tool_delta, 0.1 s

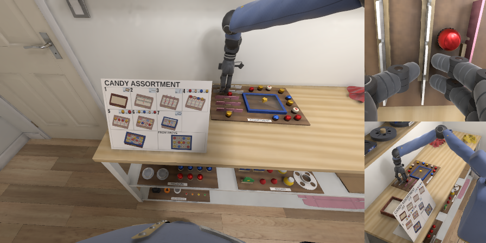R 248 516 731, -1 99 -11, -7 -11 -99, 13, tips 0 -19 177, 15 17 178, -15 17 178. Base. Camera 553, 0 75 67, 100 0 0

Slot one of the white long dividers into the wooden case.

R500500502500500500501t500500500i500500500m500500500 B500500500
